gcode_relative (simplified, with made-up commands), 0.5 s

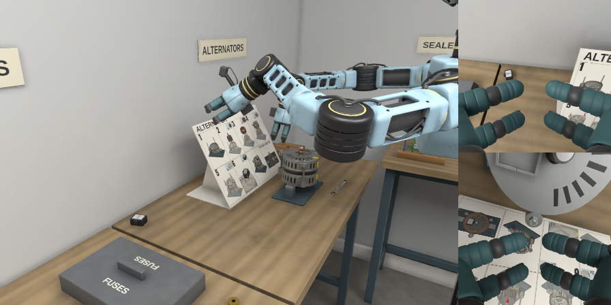R 568 -35 174, 16 6 -98, -29 96 1, 13, tips 19 -14 109, 19 14 109, -19 14 109, -19 -14 109. L 628 299 330, 79 9 -61, 12 -99 0, 18, tips 19 17 109, 19 -17 109, -19 -18 109, -19 17 108. Base. Camera 83 1064 565, 50 -79 -34, -84 -54 0

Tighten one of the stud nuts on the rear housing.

T1 G91 G1 X1.5 Y1.2 Z-0.9 A-0.4 B-0.2 C1.7 S12.3
T2 G91 G1 X0.0 Y0.0 Z0.0 A0.0 B0.0 C0.0 S18.0
